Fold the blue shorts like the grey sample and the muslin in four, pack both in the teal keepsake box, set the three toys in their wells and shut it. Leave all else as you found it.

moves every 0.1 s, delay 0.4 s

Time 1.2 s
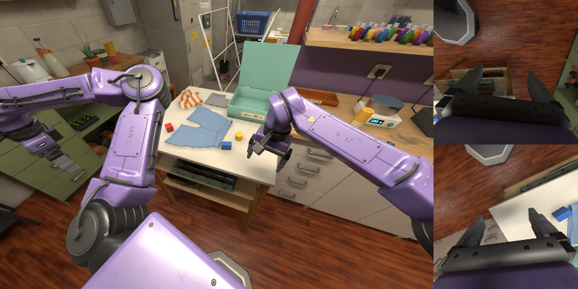C547 R537602326500600499417500556094e589560261 L372598322500600500417500555094e456541334 E533547

hold
R500498500 L500498500
R500492500e500493500 L500492500e500493500
R500484500e500484500 L500484500e500484500
R500476500e500476500 L500476500e500476500
R500470499e500471500 L500470499e500471499
R500468499e499470500 L500467499e500470499
R500469500e500471500 L500469500e500471499
R500471500e500472500 L500471500e500472500
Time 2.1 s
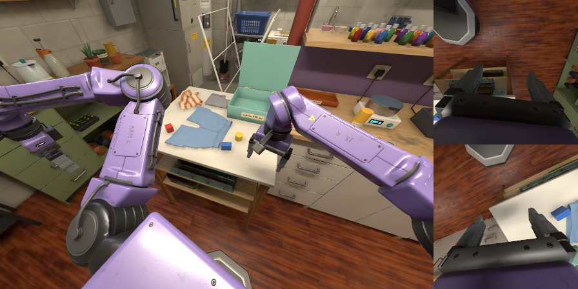C547 R537601326500600499417500556094e589558261 L372597322500600500417500555094e456539334 E533547

R500472500e500472500 L500472500e500472500
R500472500e500472500 L500472500e500472500
R500473500e500472500 L500473499e500473500
R500474500e500473500 L500474499e500474500
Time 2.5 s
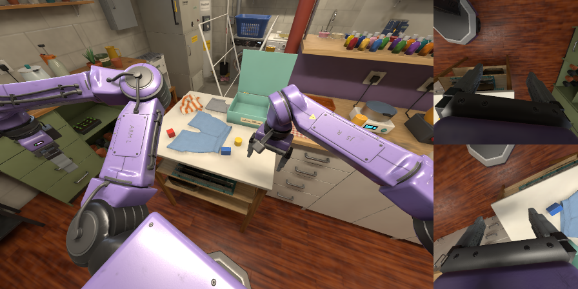C547 R537600326500600499417500556094e589558262 L372596322500600500417500555094e456539334 E533547

R500474499e500474500 L501474500e500474500
R500477500e501476500 L500477500e500476501
R500483500e501481500 L500483500e500480502
hold
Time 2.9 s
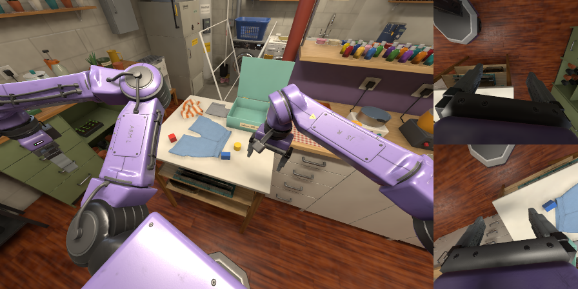C547 R537600326500600499417500556094e589559261 L372596322500600500417500555094e456540334 E533547

hold
hold
hold
hold
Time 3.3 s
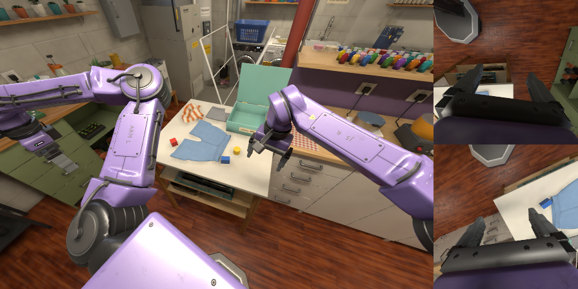C547 R537602326500600499417500556094e589559262 L372597322500600500417500555094e455540334 E533547

hold
R509501494500508500496
R518502489500516500492
R525503484500522500500 L501500500
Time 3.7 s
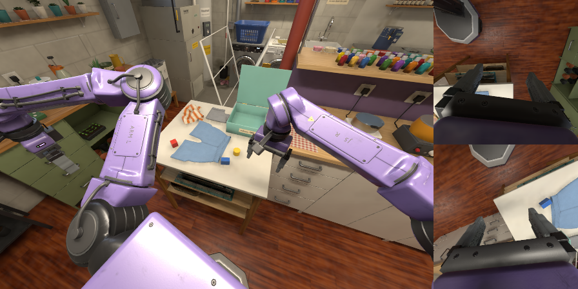C547 R537602326500600499417500556094e589560261 L372598322500600500417500555094e455541334 E533547

R527503483500523500496
R527503483500524500500
R526503483500524500496
R525503483500524500500
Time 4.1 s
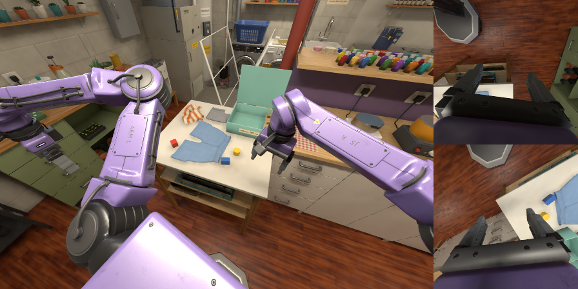C547 R542603323500600500426500567086e594561258 L372598322500600500417500555094e456541334 E533547

R526503483500523500496
R526504484500523500500
R527504484500523500496e518509480
R526504484499524500500e517511480
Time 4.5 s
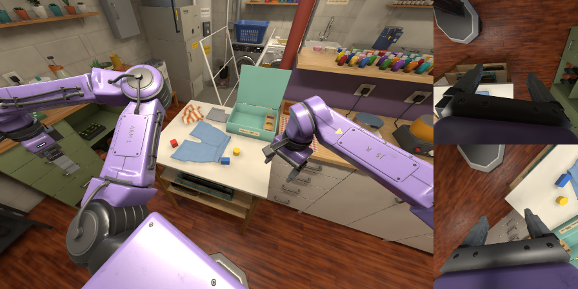C547 R550604318500600500445500583078e600563254 L372598322500600500417500555094e455541334 E533547

R526503483499524500496
R526503484500524500500
R526503484500523500496
R526504483500523500500
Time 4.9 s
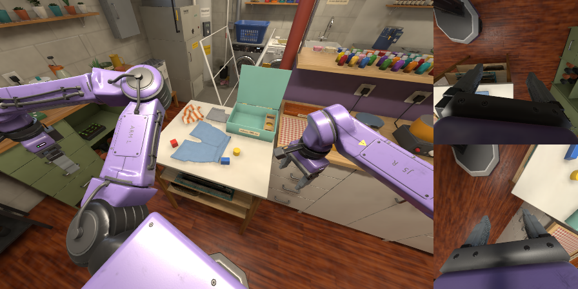C547 R559605313500600500470499595070e607565247 L372598322500600500417500555094e455541334 E533547

R526504483500523500496
R526503483500524500500
R526503484500524500496
R526503484499524500500
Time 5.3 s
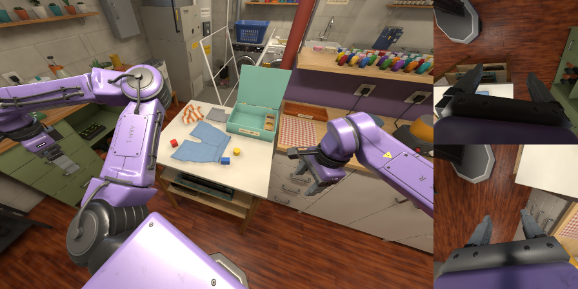C547 R568606307499600500498500600062e613568239 L373598322500600500417500555094e456541334 E533547

R526504484499523500496
R526503483499523499500e509508477
R524503484500522499500
R517502489500516500500
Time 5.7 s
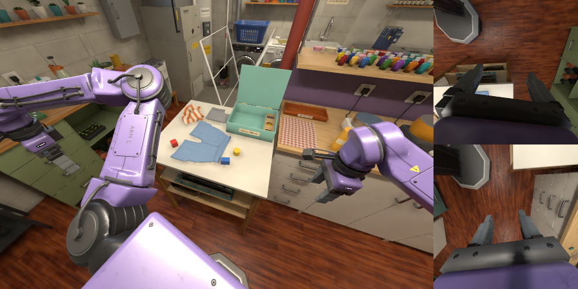C547 R577607301499600501527500596054e617571231 L373597322500600500417500555094e455541334 E533547

hold
hold
R500500500
R500500500
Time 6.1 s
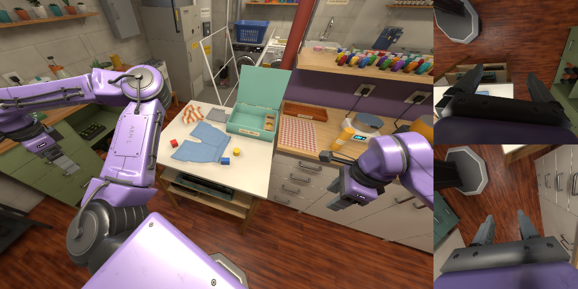C547 R586609295500600500553500585050e620574221 L372598322500600500417500555094e455541334 E533547

hold
hold
L502500502500500499500
L505503507501499498500
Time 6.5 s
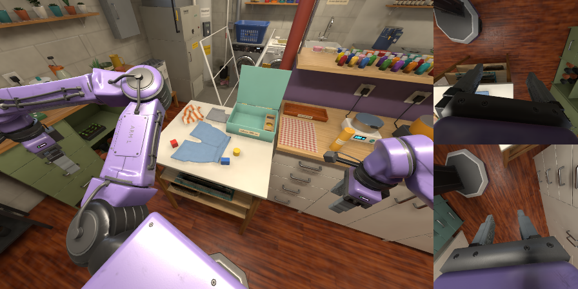C547 R587609295500600500555500583050e621574221 L373598322500600500417500555094e456541334 E533547

L510506514501497497500e505499498
L516509520501496495500e508498497
L522510526501495493500e510497496
L528512531501494491500e511497496
L535514536501493489500e513496495
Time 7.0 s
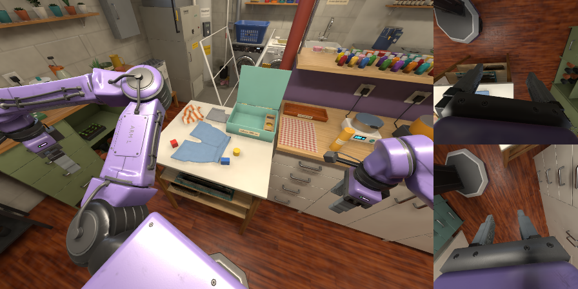C547 R587609295500600500555500583050e621574221 L373598323501600500416501555094e456541334 E533547

L543515540500492487500e515495494
L552516544499491486500e518495493
L562515545497490484500e521495492
L572515545495489483500e522494490
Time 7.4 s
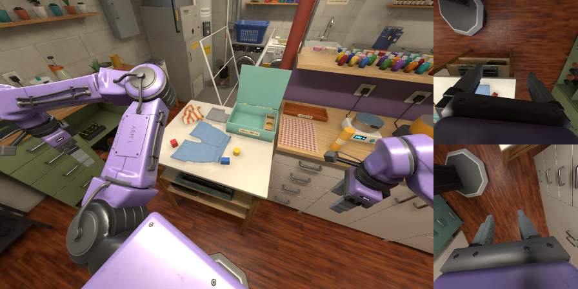C547 R587609295500600500555500583050e621574221 L381602332510600502413508549094e460540333 E533547

L582514543492489482500e524494488
L592512540488489481500e526494486
L603510535484488481500e527493484
L614507528480489481500e528493482
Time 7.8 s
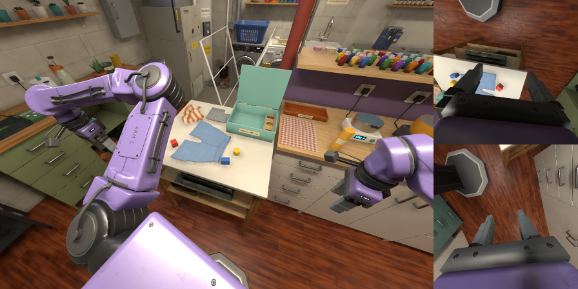C547 R587609295500600500555500583050e621574221 L400607347526597501411523539094e467538330 E533547

L623504517476490481500e528493481
L628501506473493481500e525493480
L629497495472496480500e519493482
L626492486473499476500e512493486
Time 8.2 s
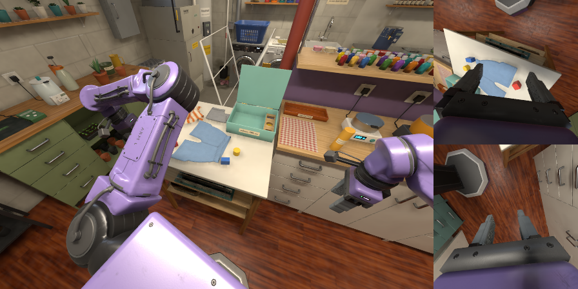C547 R587609295500600500555500583050e621574221 L427611360544590494413544524094e474537327 E533547

L621486480477502471500e503493492
L614478477482504463500e494493499
L606470478488503455500e486495506
L597461482494499447500
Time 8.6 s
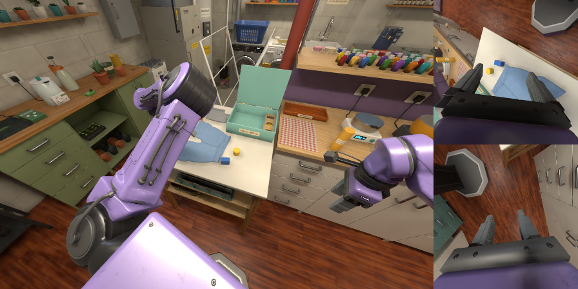C547 R587609295500600500555500583050e621574221 L469613363563573475424565500094e483535320 E533547

L587453487499492442500
L576446494501484440500e478506518
L564440501500475442500e477509519
L550435510496468445500e476510519
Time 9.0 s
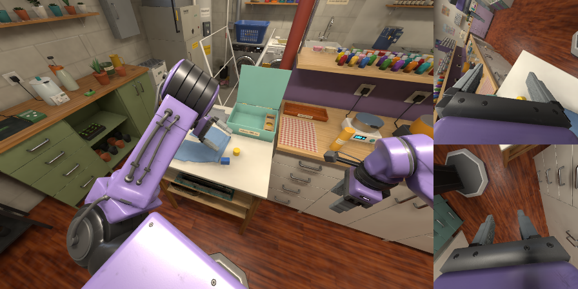C547 R587609295500600500555500583050e621574221 L509607356583536458454587484094e483533318 E533547

L534434520490462450500e476512519
L518440531480459456500e476515519
L502453544468459461500e477519520
L487472553457463465500e477523520
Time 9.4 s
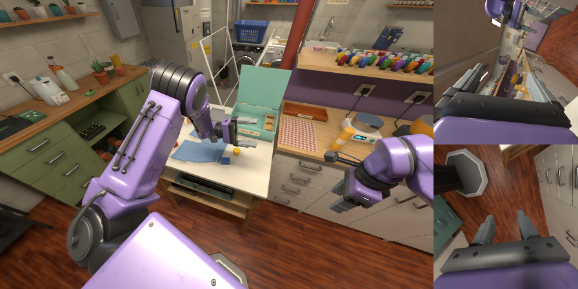C547 R587609295500600500555500583050e621574221 L540587353590466474530594482094e475535325 E533547

L475494558450467468500e478525519
L466516557446472469500e478527518
L461534551444476469500e479527516
L458548541444478469500
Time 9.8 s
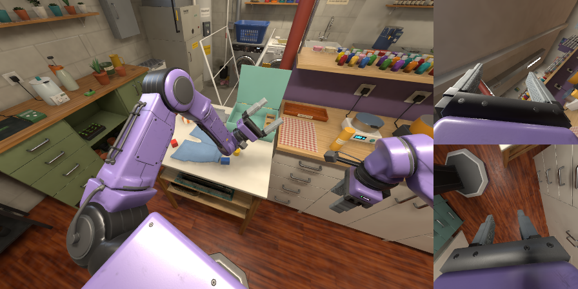C547 R587609295500600500555500583050e621574221 L547567364561425526579560489094e467541332 E533547

L458556529445479470500
L460560516447480471500
L463560504450480472500e476526509
L467557493452480473500e478521506
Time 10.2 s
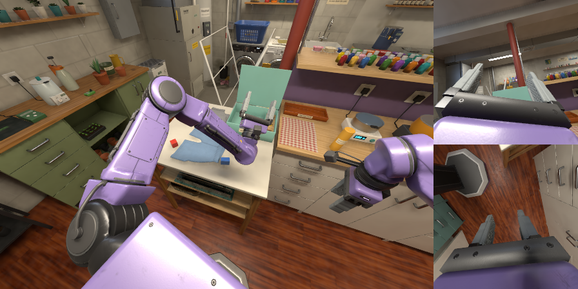C547 R587609295500600500555500583050e621574221 L536572382517446582598519492094e460551338 E533547

L472552483454481474500e477521505
L477545475456482475500e476520504
L481538469459483476500e477517502
L484530465461484478500
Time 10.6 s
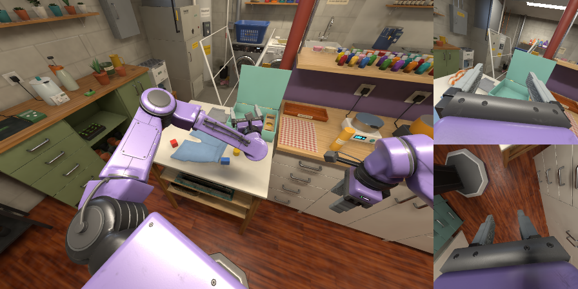C547 R587609295500600500555500583050e621574221 L523593388485505599598486515094e452560341 E533547

L488522463464485480500
L491514463466486482500
L492507463469488484500e482513499
L493502465472489485500e482509498
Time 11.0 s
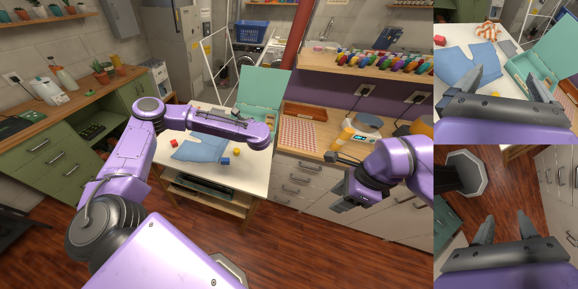C547 R587609295500600500555500583050e621574221 L515607381476552582587474542094e446565342 E533547

L494497467474490487500e483508498
Re501499500 L495495470477491488500e484507497
L496492473479493490500
L496491476482494491500
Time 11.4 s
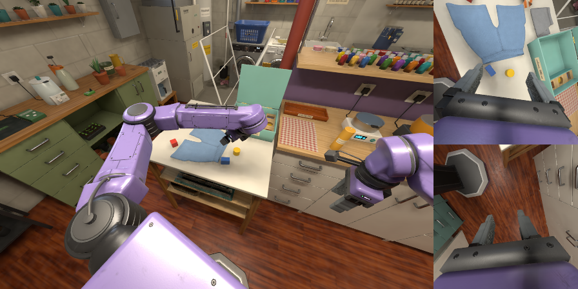C547 R587609295500600500555500583050e621574221 L511612367482587545570480568094e437571342 E533547

L497490480485495493500
L497491483487496494500
L498491487490497495500
L498493490492497496500
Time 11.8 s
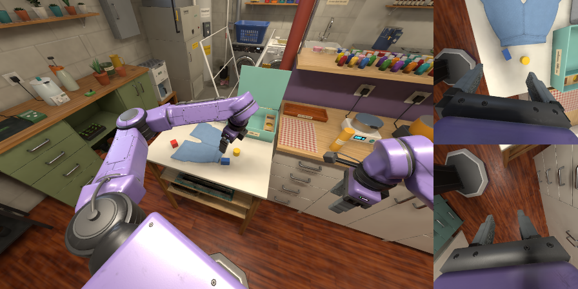C547 R587609295500600500555500583050e621574221 L510611356492598518561490579094e432574341 E533547

L498495493495498498500
L499498496497499499500
hold
hold
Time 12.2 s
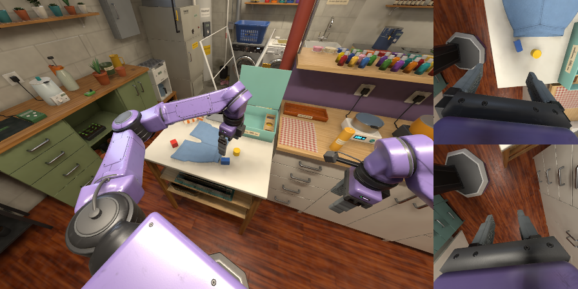C547 R587609295500600500555500583050e621574221 L509607351499600504556498583094e429575340 E533547

hold
B500500502
B500500508
B500500517
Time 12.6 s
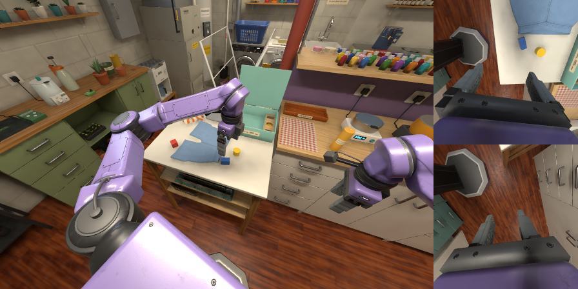C547 R587609295500600500555500583050e621574221 L508607349500600500555500583094e428575340 E533547

B500500526
B500500533
R499500501 L498500501 B500500541
R499500501 B500500548
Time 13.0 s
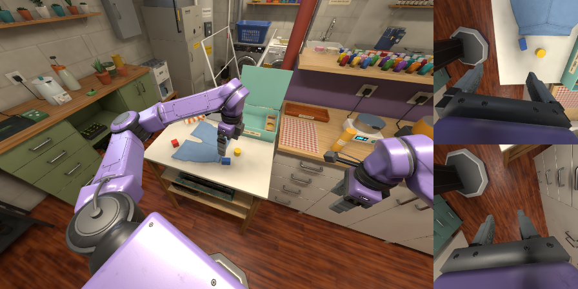C547 R586609295500600500555500583050e620574221 L508607350500600500555500583094e428575340 E533547

B500500555
B500500561
B500500566
B500500571
